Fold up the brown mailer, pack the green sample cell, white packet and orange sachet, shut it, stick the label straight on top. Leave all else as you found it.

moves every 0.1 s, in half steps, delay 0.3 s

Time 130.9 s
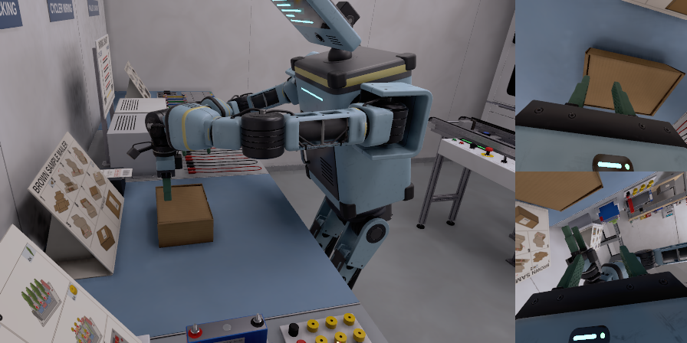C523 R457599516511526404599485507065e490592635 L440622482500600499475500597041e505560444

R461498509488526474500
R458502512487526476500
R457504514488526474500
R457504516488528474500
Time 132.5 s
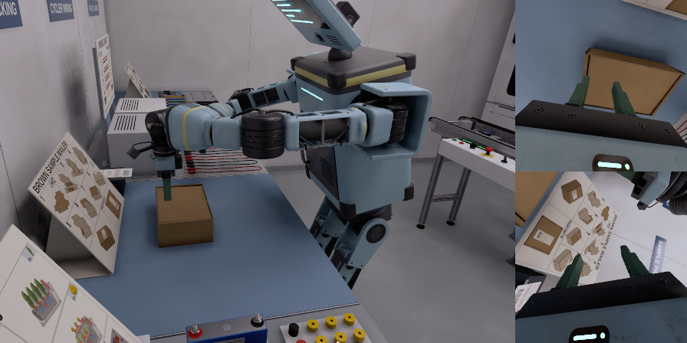C523 R421605531444508418542417463068e491587641 L440622482500600499475501597041e505560444

R465530535489530477500
R466530537489530477500
R468532540491530477500
R472532540491530479500
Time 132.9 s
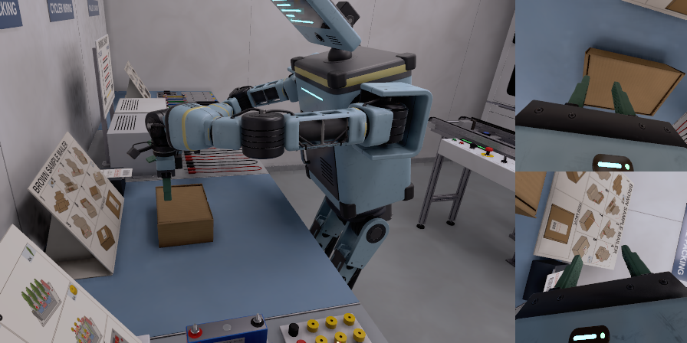C523 R413611539429513430519409464071e490584641 L440622482500600499475501597041e505560444

R474534541491530479500
R475538543491530479503
R477538544491532479500
R479538544491532477500
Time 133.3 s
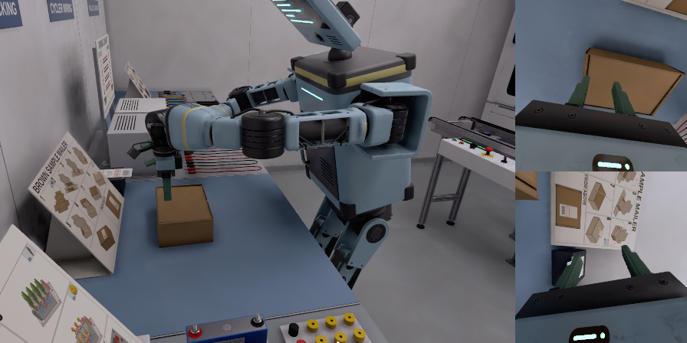C523 R406618547418521446496405469071e489584640 L440622482500600499475501597041e505560444

R479536544491530479500
R479536542491530479500
R483532535494526482500
R487524528495520486500
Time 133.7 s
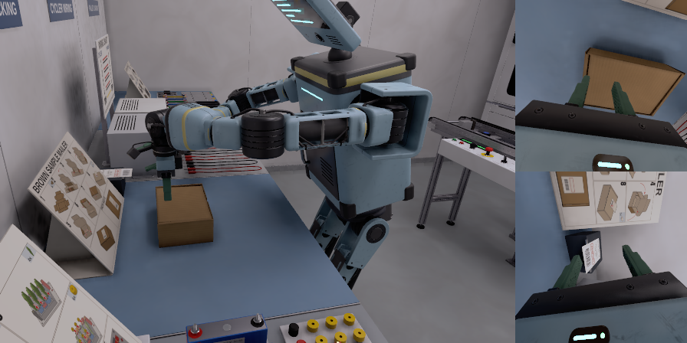C523 R401626557412532464474406479074e489586639 L440622482500600499475501597041e505560444

R492514517498512493500
hold
hold
R494508499498500510495
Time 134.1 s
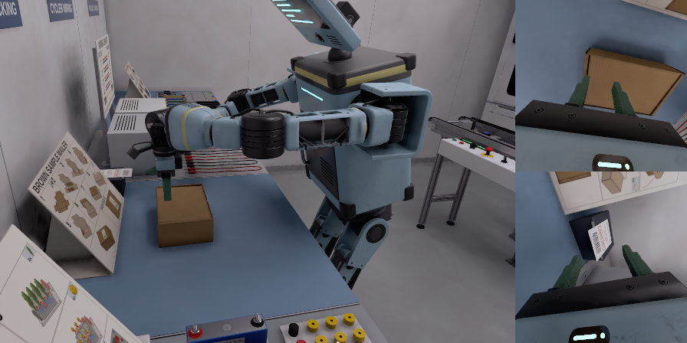C523 R398633564412541477460409490074e488587637 L440622482500600499475501597041e505560444

R486518499495500519500
R482528500493502527495
R480526497492502533500
R482526498493502529495
